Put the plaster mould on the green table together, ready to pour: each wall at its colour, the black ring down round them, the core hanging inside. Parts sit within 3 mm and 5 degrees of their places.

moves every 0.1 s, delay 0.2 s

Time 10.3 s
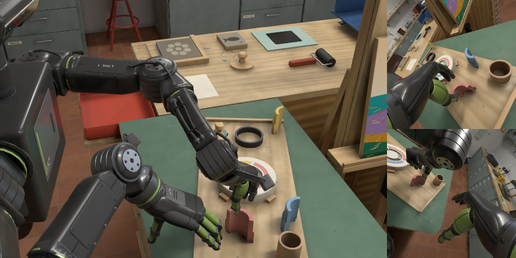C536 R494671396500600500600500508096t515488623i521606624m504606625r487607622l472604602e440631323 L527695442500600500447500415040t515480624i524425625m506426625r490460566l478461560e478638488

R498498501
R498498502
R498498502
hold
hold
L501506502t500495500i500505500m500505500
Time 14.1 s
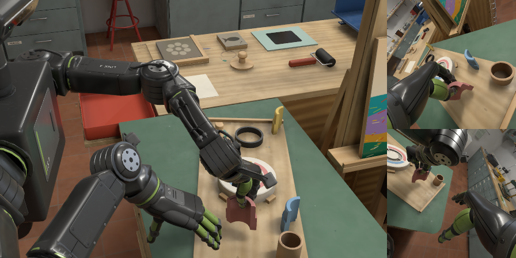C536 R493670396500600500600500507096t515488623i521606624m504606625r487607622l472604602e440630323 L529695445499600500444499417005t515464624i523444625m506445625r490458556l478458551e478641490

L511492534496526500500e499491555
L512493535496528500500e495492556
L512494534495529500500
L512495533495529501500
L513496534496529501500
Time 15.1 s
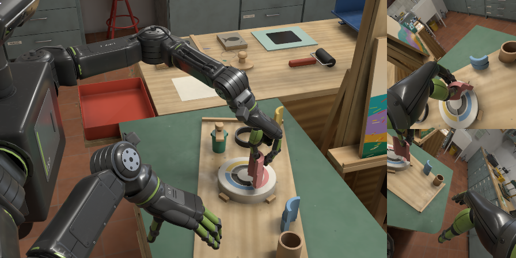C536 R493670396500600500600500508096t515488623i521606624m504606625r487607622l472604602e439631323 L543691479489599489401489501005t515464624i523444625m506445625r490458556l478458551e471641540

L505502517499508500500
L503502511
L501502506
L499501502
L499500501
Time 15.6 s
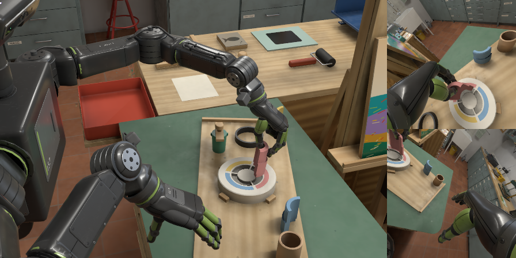C536 R493670396500600500600500508096t515488623i521606624m504606625r487607622l472604602e439631323 L546693488485598489403488520005t515464624i523444625m506445625r490457556l478458551e468643545

hold
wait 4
L498497501
L497497501
hold
Li498511496m499511494
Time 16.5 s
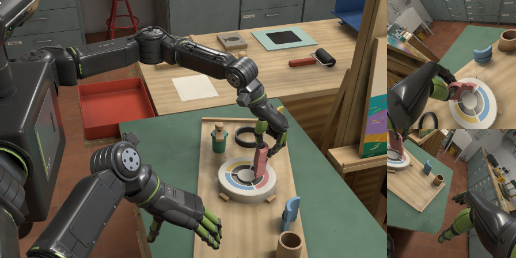C536 R493670396500600500600500507096t515488623i521606624m504606625r487607622l472604602e439631323 L546693488486598489403488520005t515464624i523444625m506445625r490457556l478458551e468644545

hold
L499500500500501500500
L498504500500502501500
L497507501500503501500
L498507501500502501500
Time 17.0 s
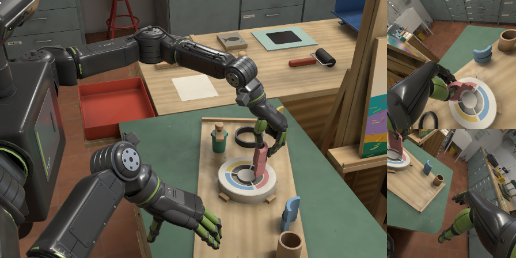C536 R493670396500600500600500508096t515488623i521606624m504606625r487607622l472604602e439631323 L546693488486598489403488520005t515464624i523444626m505445625r490457556l478458551e468644545

L498505501
L498503501
L498501502t500480493
L500500504500496500500
L500500506500492500500
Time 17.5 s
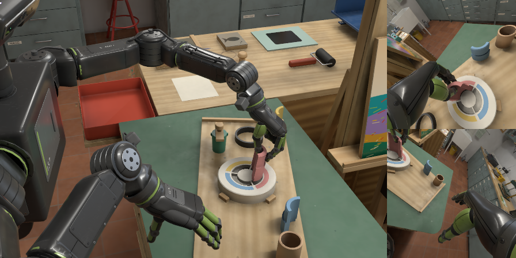C536 R493670396500600500600500508096t515488623i521606624m504606625r487607622l472604602e439631323 L545697488484598490404486523005t515464624i523444626m505445625r490457556l478458551e468646545

L499500505501491499500
L497500502502493497500
L496500499504497496500
L496500497506499496500
L495501496507500495500
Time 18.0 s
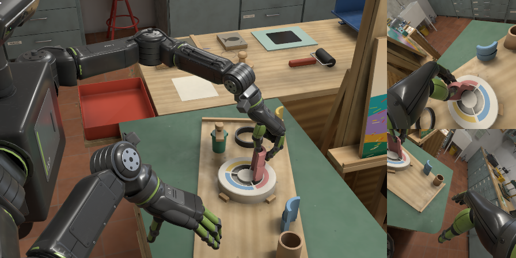C536 R493670396500600500600500508096t515488623i521606624m504606625r487607622l472604602e439631323 L545698490488599490401489511005t514465624i523445626m505445625r490457556l478458551e467645546

L495502496507501495500e501495498
L495503495506503495500e502497497
L495502495505504496500e502498497
L496502496503503497500
L497501499502502499500
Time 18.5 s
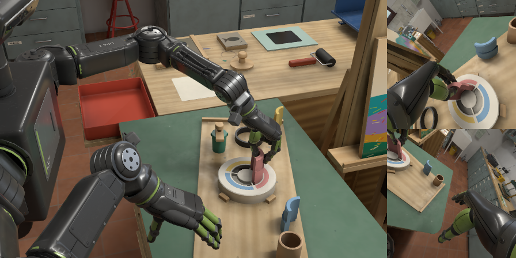C536 R494670396500600500600500508096t515488623i521606624m504606625r487607622l472604602e439630323 L544699488496600501401495512005t514465624i523445626m505445625r490457556l478458551e468643545

L498501500
L499500501500500500500
hold
hold
Lt500489497i499505498m501505498
Lt500501500i500501500m500501500
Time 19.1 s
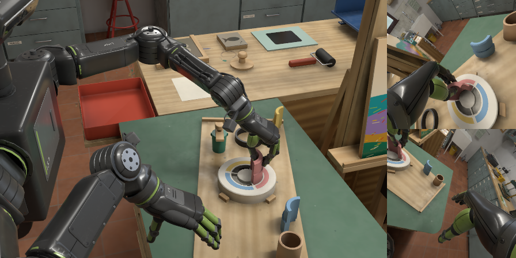C536 R493670396500600500600500508096t515488623i521606624m504606625r487607622l472604602e439630323 L543700487498600504401497515005t514465624i523445626m505445625r490457556l478458551e468643545

L499499501t500502500i500498500m499498500
L499497501t500504500i500496500m499496500
L499490501t500509499i500486500m500488499r500501502l500501501
L499481502t500516500i500482500m501482500r500502504l501502505
L500468506500499499500t501511500i500487500r500501503l500501504
L501458511499498500500m501493500r500501506l501502504
L505450520499498500500m501498500l500501504e494476506
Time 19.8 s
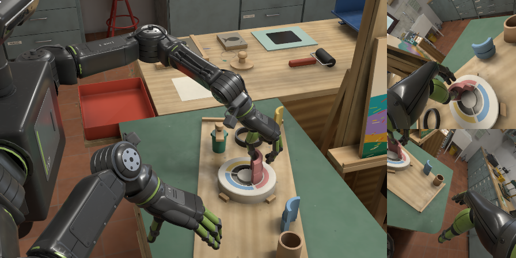C536 R494670396500600500600500508096t515488623i521606624m504606625r487607622l472604602e439630323 L543696487498600504401497515029t514476624i523431626m505433625r490458558l478460552e468642545

L508449530499498500500r500501505l501501504
L511453540499497500500r500500502
L513460547499497499500t500499500r500500502
L515471553500497499500r500500501
L516479557500497500500
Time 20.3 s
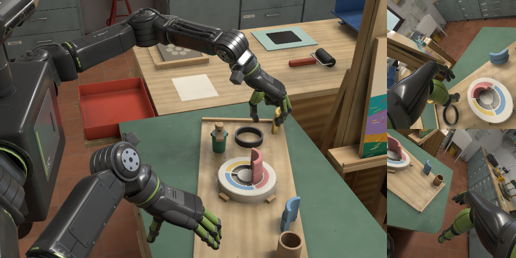C536 R493670396500600500600500507096t515488623i521606624m504606625r487607622l472604602e439631323 L547672499498600503401498511041t515481624i523426626m506426625r490460565l479461559e465631549

L517490559499497500500
L517500559499498499500e497503504
L516515556500498499500e499507502
L515527551500497499500
L511542539500497499500
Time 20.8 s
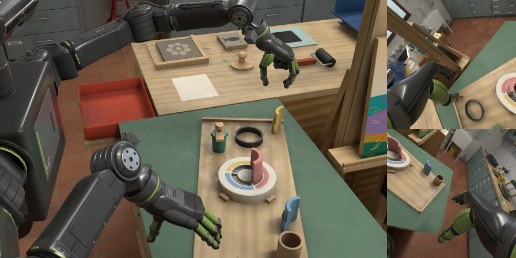C536 R493670396500600500600500508096t515488623i521606624m504606625r487607622l472604602e439631323 L556663529498600501400498506040t515481624i523426626m506426625r490460566l479461559e462630553

L507550526500497499500
L503549514500497499500
L501539505
L499527501
L499518500
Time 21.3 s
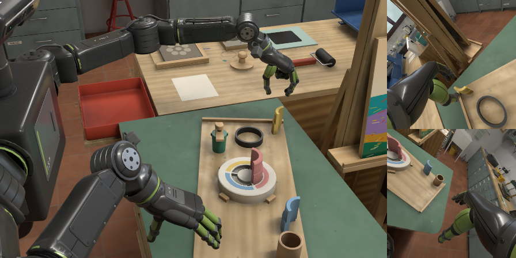C536 R494670396500600500600500508096t515488623i521606624m504606625r487607622l472604602e439631323 L562685548499600500400499501040t515481624i523425626m506426625r490460566l479461559e462641553

L499509499
L499504499
hold
L499500500
hold
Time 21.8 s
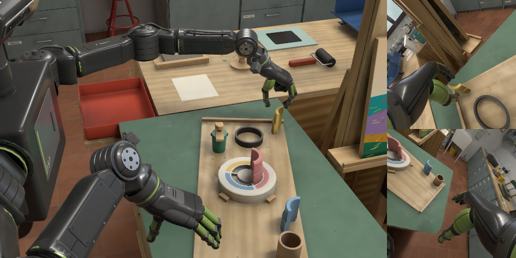C536 R493670396500600500600500508096t515488623i521606624m504606625r487607622l472604602e439631323 L562695548500600500400500501040t515481624i523425626m506426625r490460566l479461559e462646554

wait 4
L498499499
hold
hold
hold
L499505499t500495500i500506499m500505500
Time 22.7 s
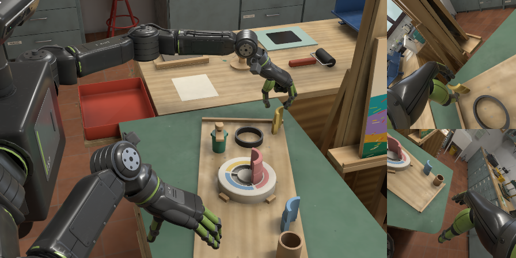C536 R493670396500600500600500508096t515488623i521606624m504606625r487607622l472604602e439631323 L562695548500600500400500501040t515481624i523425626m506426625r490460566l479461559e462646554

L500513499500499501500
L500518499t500495500i500506500m500505500e504505494
L499519499t500496500i500504500m500505500
L499515500t500496500i500504500m500505500
L498510500t500496500i500505500m500505500
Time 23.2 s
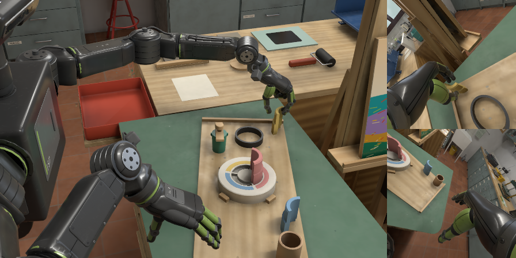C536 R494670396500600500600500508096t515488623i521606624m504606625r487607622l472604602e439630323 L562701548499600500400499500029t515475624i523432625m506431625r490460566l479461559e463648552

L499503500t500495500i500504500m500505500
L499501500t500495500i500505500m500505500
Lt500496500i500505500m500505500
Lt500495500i500505500m500505500
L498499500t500495500i500505500m500505500
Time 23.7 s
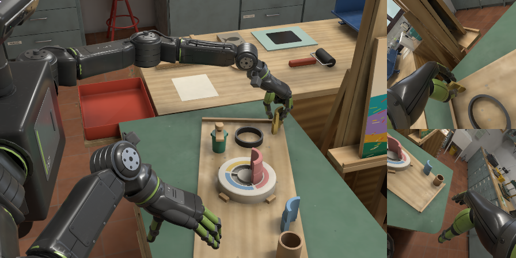C536 R493670396500600500600500508096t515488623i521606624m504606625r487607622l472604602e439630323 L562705548499600500400499500014t515468625i523439625m506439625r490460566l479461559e463650552

Lt499500500i500501500m500502500
Lt500492497i499504498m500503498r500500499
Lt501483494i499507497m500506496r500500497l500499498
L499498500t503477491i498510496m500509495l501500497
L499495500t503479492r500500497l501500497
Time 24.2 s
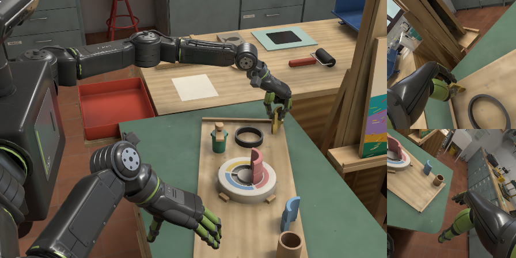C536 R493670396500600500600500507096t515488623i521606624m504606625r487607622l472604602e439630323 L562706548499600500400499500008t515466624i524442625m506443625r490460565l479461559e463650552

L499491499i498511496r500500497l501500497
L498487500m499510495r500500497
L498484500r500500497l500500498
L499482500r500500497l500500498
L499484500
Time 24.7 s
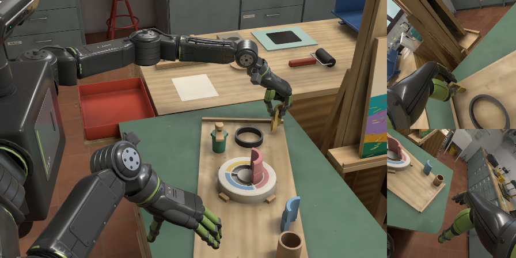C536 R493670396500600500600500508096t515488623i521606624m504606625r487607622l472604602e439630323 L562702548499600501400499500007t515465624i524442625m507443625r490460561l479461554e463649552

L499488500
L499493500r499499498l500499499
hold
L498498500
Lr500499499l500499499
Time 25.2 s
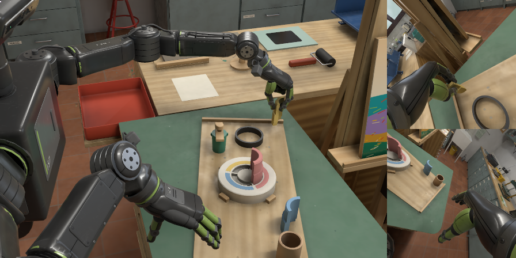C536 R493670396500600500600500508096t515488623i521606624m504606625r487607622l472604602e439630323 L562697548499600500400499500007t515465624i524442625m507443625r490459557l479460552e463646553

L498498499
L494495494500502500500
L487492487500504499500r500498499l500499500
L478491477500507497500
L471491468500511496500e477496524
L465492461500516495500e476498523
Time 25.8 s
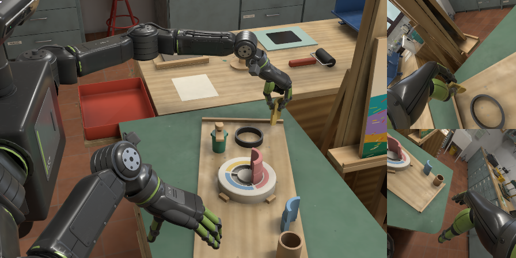C536 R494670396500600500600500508096t515488623i521606624m504606625r487607622l472604602e439630323 L560695545499600500400499503007t515465624i524442625m507443625r490458556l478459551e461646556

L461493456500519494500e476501521
L460495454499520493500e478503518
L460497453498520494500e480503515
L461498453498520494500e486502510
L463498453498520494500
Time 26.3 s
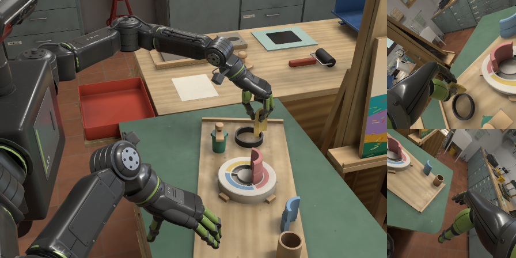C536 R493670396500600500600500508096t515488623i521606624m504606625r487607622l472604602e439630323 L542692524510599500405510531007t515464624i524442625m507443625r490457556l478458551e448645568

L469500459498517495500
L477502467498512497500
L485503476498507498500t504480493
L492503483
L496502490499501500500
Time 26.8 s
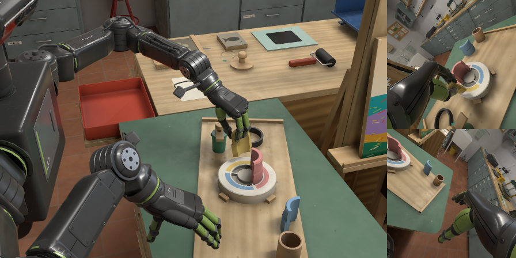C536 R493670396500600500600500507096t515488623i521606624m504606625r487607622l472604602e439631323 L525692501518598492421519558007t516464624i524442625m507443625r490457556l478458551e443647571

L498501495
hold
L499500500
hold
L499499500
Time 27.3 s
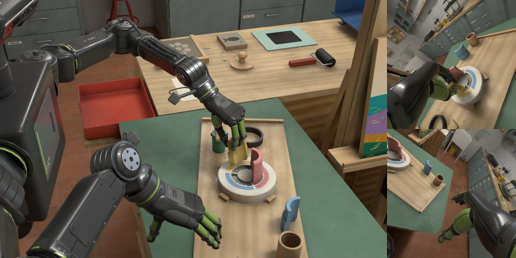C536 R493670396500600500600500508096t515488623i521606624m504606625r487607622l472604602e439631323 L524693496519598490423521560007t517465624i524442625m507444625r490457556l478458551e444648570

hold
hold
L502500498501504500500
L504502496501507500500
L505503496501507501500
L504504496501506501500
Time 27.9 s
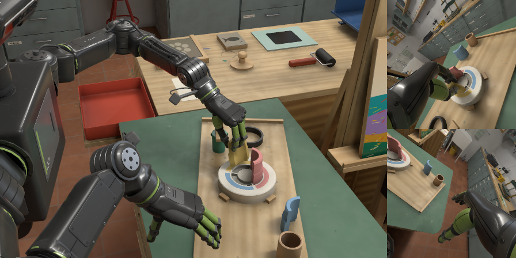C536 R493670396500600500600500508096t515488623i521606624m504606625r487607622l472604602e439631323 L524694495518598490425520563007t517465624i524442625m507444625r490457556l478458551e444648570

L501504497
L499504499
L499502500t501480492m498508496
L499501500
L497501499500496499500
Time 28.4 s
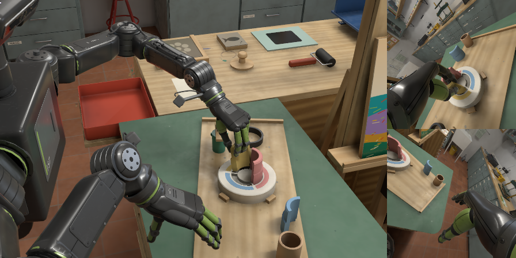C536 R493670396500600500600500508096t515488623i521606624m504606625r487607622l472604602e439631323 L526697494516598490429519568007t517465624i524442625m507444625r490457556l478458551e447649568

L495500499500492500500
L495500498501491501500
L498500497502493503500
L502501497503496505500
L504501498503499506500
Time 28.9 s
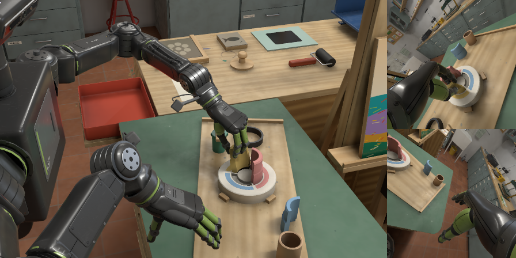C536 R493670396500600500600500507096t515488623i521606624m504606625r487607622l472604602e439631323 L525698493516598493422517561007t516464624i524442625m505444625r490457556l478458551e447650568

L504501499504500507500
L505501498504501507500e514493488
L505501497504502507500e514491488
L504502498504503506500e512496489
L502502499502503504500e508501492
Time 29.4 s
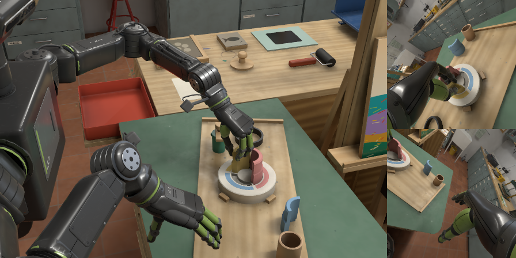C536 R494670396500600500600500508096t515488623i521606624m504606625r487607622l472604602e439630323 L527699492504600499421504561007t516464624i524442625m505443625r490457556l478458551e453648563

L501500500501502501500
L500501501500501500500
hold
hold
hold
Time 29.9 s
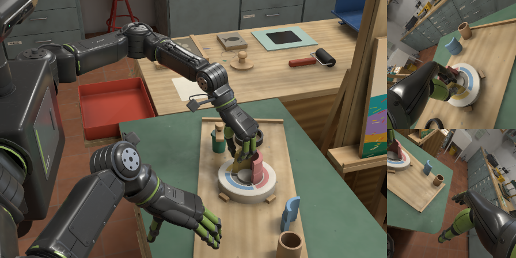C536 R493670396500600500600500508096t515488623i521606624m504606625r487607622l472604602e439630323 L528700492500600502423499564007t516464624i524442625m505444625r490457556l478458551e457647560

Lt501485495i498509497m500506498
L499499501t500495498i499503499m500502499
Lt500501500i500499500m500499500
L499498500t500503500i500497500m500497500
L499492500t500504500i500495500m500495500
L501484498t500516500i500484500m500484500r500502504l501502502
L506476490500499500500t500513500i500487500l500501503
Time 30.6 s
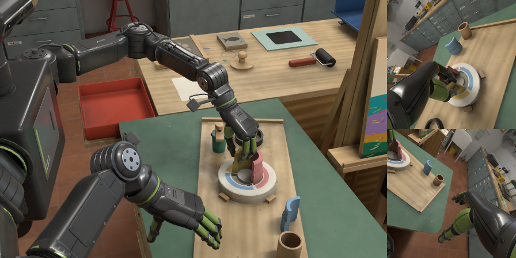C536 R494670396500600500600500507096t515488623i521606624m504606625r487607622l472604602e439630323 L528699492499600502423498564012t516467624i524439626m506441625r490457556l478458551e457646560

L512473480r500502506l500502505
L520477467500498500500r500500504l500500504
L526485459499497499500m501499500r500500504l500500502e528491461
L528492454499497499500l501500502e528494456
L529497454500497499500r500500502e526496451
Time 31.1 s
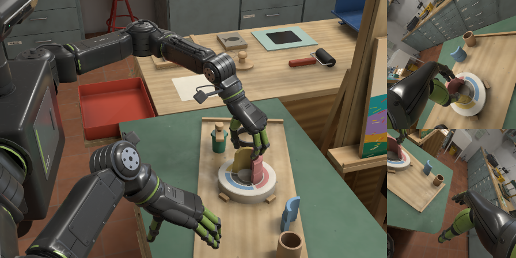C536 R493670396500600500600500507096t515488623i521606624m504606625r487607622l472604602e439630323 L535688481499600501421499562040t516481624i524426626m506426625r490459562l478460556e466641548

L529502454500497499500r500500502l500500502
L528506456499497499500t499500500
L523509463499498499500r500501501l500500501
L517512474
L510513485500499499500l501501501
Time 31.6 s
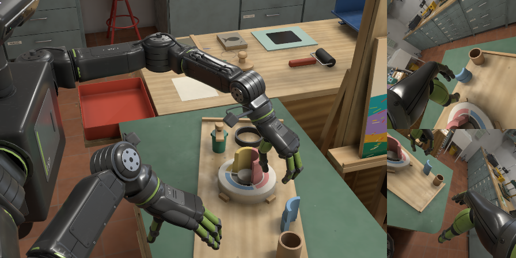C536 R493670396500600500600500507096t515488623i521606624m504606625r487607622l472604602e439631323 L550689459499600501419499558041t515481624i524426626m507426625r490459566l478460559e477641526

L505511492
L502507497
L500504500
hold
L498500501
